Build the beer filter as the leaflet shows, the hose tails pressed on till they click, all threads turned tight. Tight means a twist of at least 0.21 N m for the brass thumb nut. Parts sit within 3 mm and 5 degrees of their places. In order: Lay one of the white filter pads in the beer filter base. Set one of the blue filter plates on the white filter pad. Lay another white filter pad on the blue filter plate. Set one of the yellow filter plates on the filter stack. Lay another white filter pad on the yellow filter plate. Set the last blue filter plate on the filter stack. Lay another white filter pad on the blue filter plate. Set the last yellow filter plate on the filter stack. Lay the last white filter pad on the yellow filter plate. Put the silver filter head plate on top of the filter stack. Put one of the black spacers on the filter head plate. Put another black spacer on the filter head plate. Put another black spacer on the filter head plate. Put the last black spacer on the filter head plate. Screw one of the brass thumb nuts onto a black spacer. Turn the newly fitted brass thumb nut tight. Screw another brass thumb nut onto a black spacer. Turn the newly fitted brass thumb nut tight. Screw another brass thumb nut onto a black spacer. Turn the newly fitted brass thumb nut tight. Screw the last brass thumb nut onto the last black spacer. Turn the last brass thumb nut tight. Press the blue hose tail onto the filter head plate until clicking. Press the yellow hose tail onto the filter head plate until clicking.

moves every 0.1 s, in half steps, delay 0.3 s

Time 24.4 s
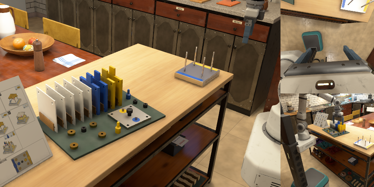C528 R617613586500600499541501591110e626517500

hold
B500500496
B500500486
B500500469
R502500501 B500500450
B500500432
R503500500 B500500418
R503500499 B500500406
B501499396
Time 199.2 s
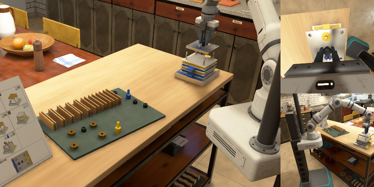C528 R590651667499600500580501440025e608554583

hold
R499494497
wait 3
R493502488
R487508480501500498500
R485512479
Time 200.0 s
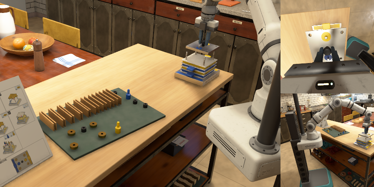C528 R590651667499600500580501440025e608554583

R490512486
R495512492
R498510496
hold
R501498498
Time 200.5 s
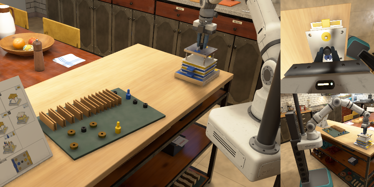C528 R587655663500600501580500440025e607553581

hold
hold
R500496500
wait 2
R500504500496500500500
R500512500494500498500
R501526503494500498500
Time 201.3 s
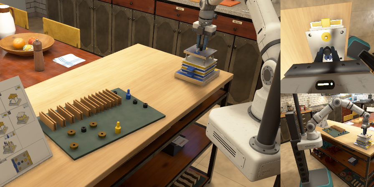C528 R587656663500600501580500440025e606553582

R499530502496500500500
R500530500
R501524498502500501500
R500516496506500502500
R500508496509500501500
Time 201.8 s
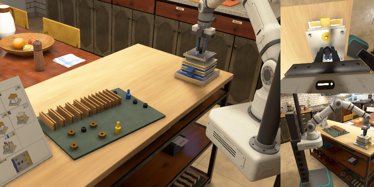C528 R587661663501600497580497440025e606558585

R500500496
hold
hold
R501500498500500500517
hold
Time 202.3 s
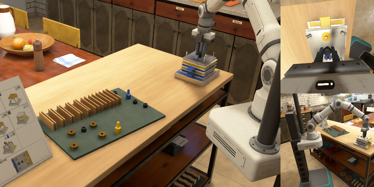C528 R587666663500600501580500440025e606558585

hold
R500500500
R500498500
R500486500
R499470497500500500492
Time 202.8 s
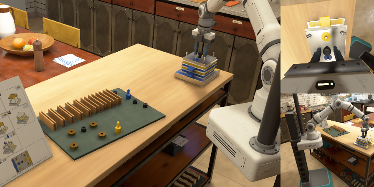C528 R587666663500600501580500440042e606558585

R491454487501500498500
R479446473
R458454450502500497500
R441474429502498497500
R429494417500498496500
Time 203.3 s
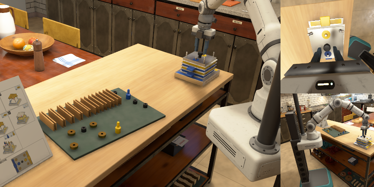C528 R586660662501600501580500440035e606555583

R426506415499498494500
R426514415499498494500
R425518417499498494500
R427522418498498496500
R427526418498500496500
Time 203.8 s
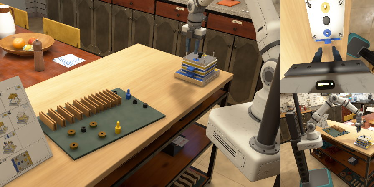C528 R572655645504600502580498441034e599545571

R428528416498500496500
R428528416498500496500
R429530417
R432534417498502499500
R433534415
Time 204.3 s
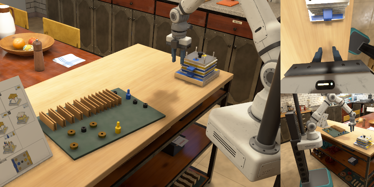C528 R552662622509600501581493442034e588542563

R434536413497502501500
R434536413498504503500
R438538411498504506500
R439538409500502507500
R441538410500502507500
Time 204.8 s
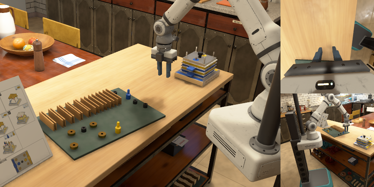C528 R535671601510600500580492441034e576543556

R443538414499504509500
R449534420500504512500
R463526439501504510500
R476516459500502507500
R489508481
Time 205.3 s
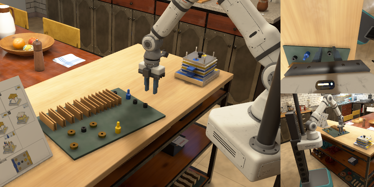C528 R520680579504600500578497438034e565546547

hold
hold
hold
hold
hold
R502500501
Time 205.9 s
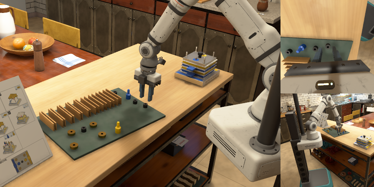C528 R516683571500600500578500437034e562547543

hold
hold
R500500500
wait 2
R499508497
R499518497
R500532496
R498540496
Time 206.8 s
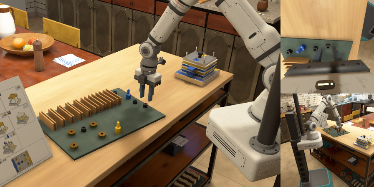C528 R516684572500600500578500437034e562547544

R500536496
R499526497
R500512500
hold
hold
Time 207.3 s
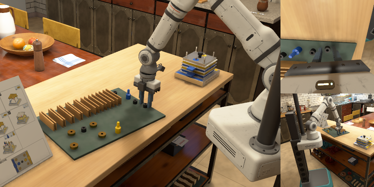C528 R516692570500600500578500437034e558552545

R500500500500500500466
hold
hold
hold
hold
hold
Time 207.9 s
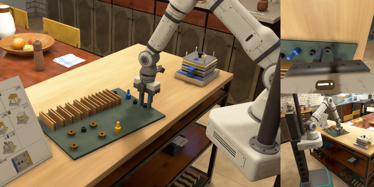C528 R516693571500600500578500437027e557553546

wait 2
R500484500
R503466502
R513444520
R525434542499502497500
R540436568
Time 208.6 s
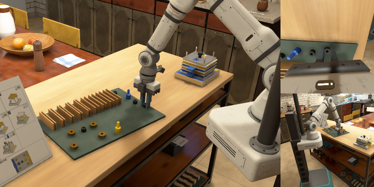C528 R516692571500600500578500437018e557553545

R549444583499502494500
R555452592499504494500
R557456596500504493500
R560462595499504494500
R560462595497502493500
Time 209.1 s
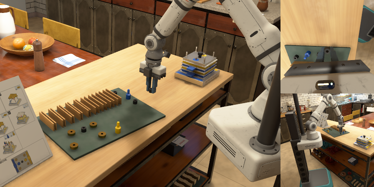C528 R523677583501600499577499436018e568544548

R560464595496502495500
R560466595496500495500
R560468595495500497500
R560468595495500497500
R561470594496500500500
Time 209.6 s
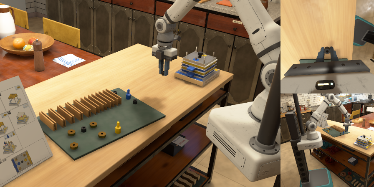C528 R536668604506600497575494434018e578543558

R561470594497498501500
R562470596
R562472596499496502500
R561476598
R561478598502498504500
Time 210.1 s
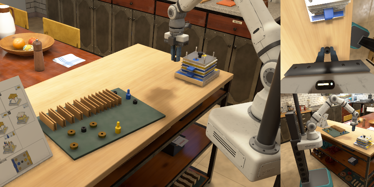C528 R553660631507599492575490435018e588547569

R563478599505498503500
R564478597507498504500
R564484597508498505500
R564494597508498505500
R558512591508500505500
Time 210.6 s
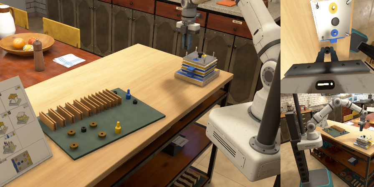C528 R568653656504600493577492437018e596555580

R549528576507500504500
R529536547
R513534520
R502520504
R500508500
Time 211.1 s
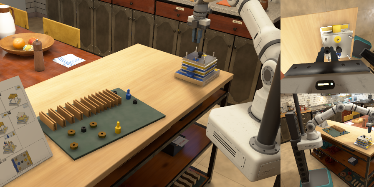C528 R583654679500600498578499437018e604570592

hold
hold
hold
hold
R500500500
R500506500
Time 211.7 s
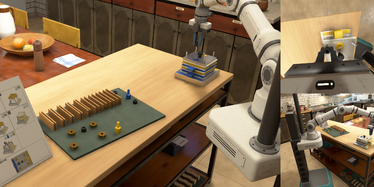C528 R585659681500600499578500437018e605574594

R500510500
R500512500499500502500
R498510499
R501510498
R501512498
R500512500
R500512500
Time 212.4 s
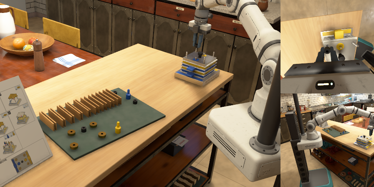C528 R585661681499600499578500437018e605575594

R500512500
R501512498
R500512500
R500512500
R500512500
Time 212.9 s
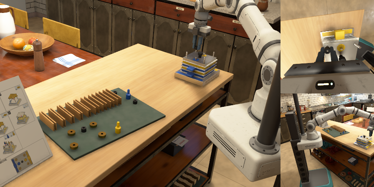C528 R585664681499600499578500437018e605576595

R501510498
R501508498
R500508500
R500506500
R500504500
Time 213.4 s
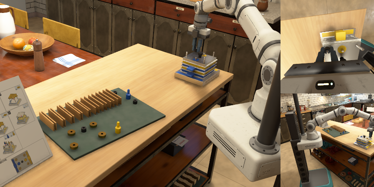C528 R585667681499600499578500437018e605578596

hold
hold
R500504500498500499511
hold
hold
hold
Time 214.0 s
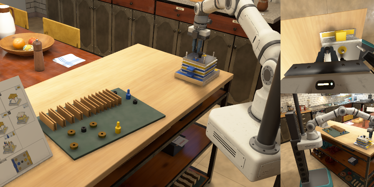C528 R585668681499600499578500437018e605578596

R501492498
R501478498
R497458493500500500504
R492440486
R478438467499500497500
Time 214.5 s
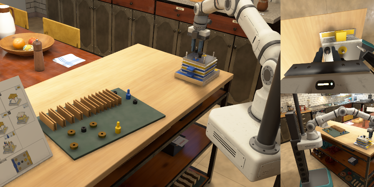C528 R585669681500600498578499437029e604579596

R458452440496502495500
R441472417493502496500
R434486406493502496500
R434496403493502496500
R431504404494502494500
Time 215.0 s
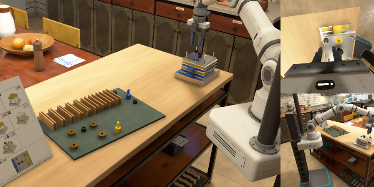C528 R580657675501600497578498437033e602568590

R429510407496502495500
R428514409499504497500
R428516409501506498500
R428518409503506499500
R428522412503504499500
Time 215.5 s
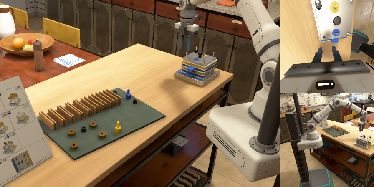C528 R563656651506600493576491436033e593555578

R428524412504504500500
R428528412503506502500
R428530412503506502500
R430534413503504502500
R432538414503504502500
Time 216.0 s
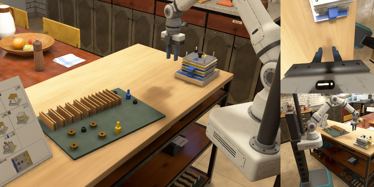C528 R545661629507600496573492432033e584548567

R432538414
R431540415501502503500
R431542415502500504500
R432544414502500504500
R432542417501500506500
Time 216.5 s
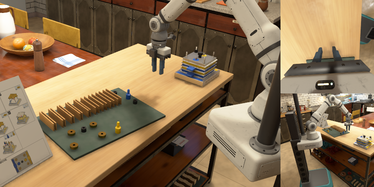C528 R528670607505600499570495429033e573547558

R433540419
R443532433498498506500
R459524453
R478512474
R490504489
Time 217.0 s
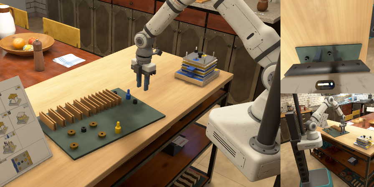C528 R510680586502600500570499429033e561552549

hold
R500500500
hold
hold
hold
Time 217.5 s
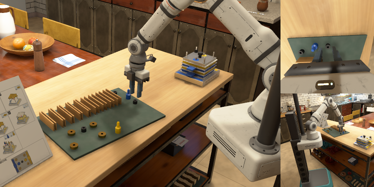C528 R505684579501600500571499430033e557554546

R501508498
R499518497
R500532496
R499540494
R499536497
R498526499
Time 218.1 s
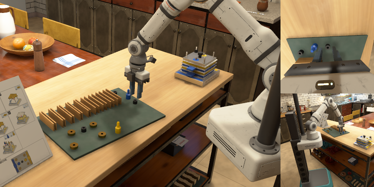C528 R505685578501600500571499430033e556555547

R500512500
hold
hold
R500500500502500501466
hold
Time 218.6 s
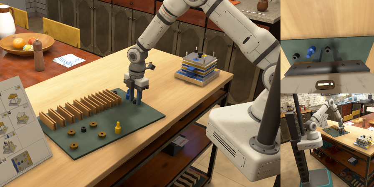C528 R504693578501600500571499430033e553559548

hold
R500498500
hold
hold
hold
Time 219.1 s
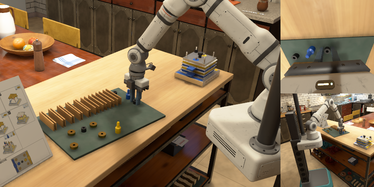C528 R505693578500600500571500430021e553559548

hold
R500486500
R503470502
R515448514498500499500
R531436529
R550434548498502496500
R566442561
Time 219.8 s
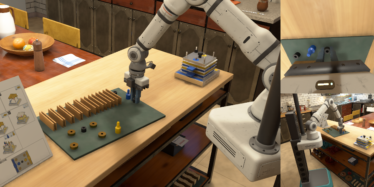C528 R505690578500600500571500430018e554557547

R573450568499502494500
R575456572499502494500
R577460573498502496500
R580464572498500496500
R581466573498500496500
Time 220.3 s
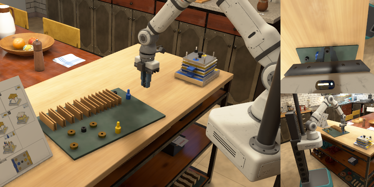C528 R517675590502600499570498429018e566548551

R580466572498500496500
R580468572497500498500
R582468572
R582470572497500501500
R584472570
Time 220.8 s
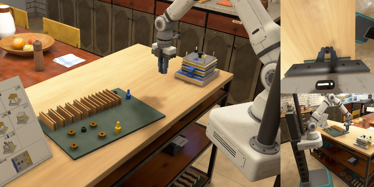C528 R535667606505600497570494428018e579543558

R584474570499498502500
R584474570
R584474570501498503500
R584476570
R585480571502498501500
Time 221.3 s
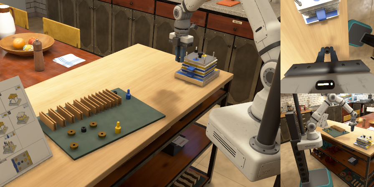C528 R558659626504600494570493429018e591542565

R585480571503500502500
R586482569505500503500
R586484569505500503500
R586490569504500500500
R586498569504500500500
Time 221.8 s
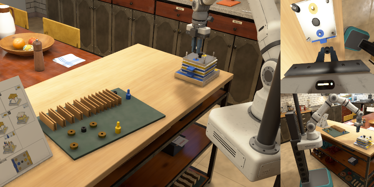C528 R579653644502600495571495430018e603544572

R579516562504500500500
R565530551
R539538532
R516532515
R503520502
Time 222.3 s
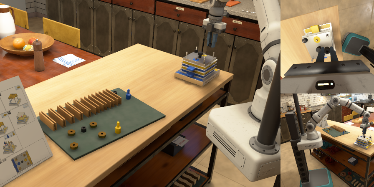C528 R600652661499600498571499430018e613550580

hold
hold
hold
hold
R498504499
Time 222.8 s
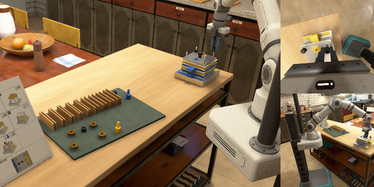C528 R606659666500600499571499430018e615555584

R498508499
R498510499
R500510500
R501512498
R501512498
R500512500
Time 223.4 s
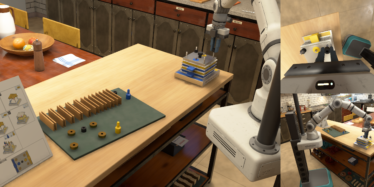C528 R605660666500600499571499430018e615555585

R500510500501500498500
R500512500
R498512499
R500512500
R500512500
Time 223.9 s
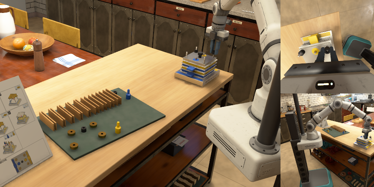C528 R605663665500600499571499430018e615556586

R500512500
R501510498
R500508500
R500508500
R500508500
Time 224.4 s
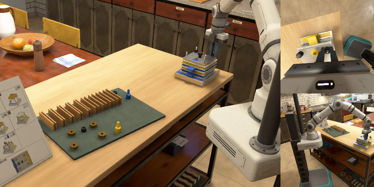C528 R605667665500600499571499430018e615558587

R500506500
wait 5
R502504501
hold
hold
R501502498
hold
